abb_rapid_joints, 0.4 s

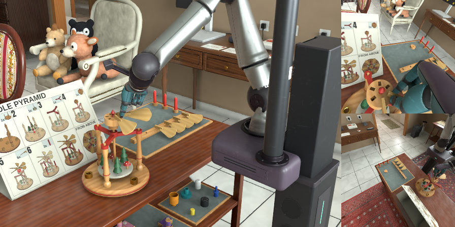R joints -2 27 61 114 107 -71 -29, 445 260 252, 25 22 -94, 69 -72 2, 0, tips 15 37 125, 16 54 126, 7 45 64, -10 42 58, -22 41 52. Torso joints 674. Base. Camera -508 1060 790, 62 -67 -40, -73 -68 1
MoveAbsJ [-1.8,26.6,61.0,114.1,106.5,-71.2,-29.3], vmax, fine, tool0;
g_MoveTo 0.0;
Set_thumb [15.1,37.3,124.6];
Set_index [16.2,53.7,126.1];
Set_middle [6.6,45.0,64.0];
Set_ring [-9.7,41.8,57.7];
Set_little [-21.8,41.3,52.4];
Set_torso [673.8];
Set_base [0.0,0.0,0.0];

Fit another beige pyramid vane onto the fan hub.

MoveAbsJ [-11.6,32.2,56.4,106.0,112.9,-85.0,-17.6], vmax, fine, tool0;
g_MoveTo 0.4;
Set_thumb [16.1,44.9,122.3];
Set_index [18.3,44.7,123.4];
Set_middle [6.6,45.0,63.9];
Set_ring [-9.8,41.2,57.8];
Set_little [-21.2,40.4,53.2];
Set_base [-0.1,-0.2,0.0];
